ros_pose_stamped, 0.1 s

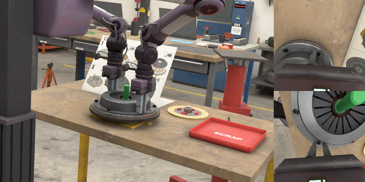R 356 -203 871, 0 0 -100, 100 4 0, 20. L 469 10 871, 0 1 -100, 100 4 0, 20. Base. Camera -870 -909 1296, 83 50 -24, 53 -84 9
right_pose: {position: {x: 0.3561, y: -0.2026, z: 0.8711}, orientation: {x: 0.691, y: 0.723, z: 0.001, w: 0.001}}
right_gripper: {position: 0.0200}
left_pose: {position: {x: 0.4691, y: 0.0099, z: 0.8708}, orientation: {x: -0.693, y: -0.721, z: -0.002, w: 0.002}}
left_gripper: {position: 0.0203}
base: {forward: 0.0000, left: 0.0000, turn_left: 0.000}

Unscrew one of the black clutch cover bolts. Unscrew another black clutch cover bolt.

right_pose: {position: {x: 0.3527, y: -0.2023, z: 0.8713}, orientation: {x: 0.831, y: 0.556, z: 0.001, w: 0.000}}
right_gripper: {position: 0.0270}
left_pose: {position: {x: 0.4712, y: 0.0093, z: 0.8710}, orientation: {x: -0.831, y: -0.556, z: -0.002, w: 0.001}}
left_gripper: {position: 0.0263}
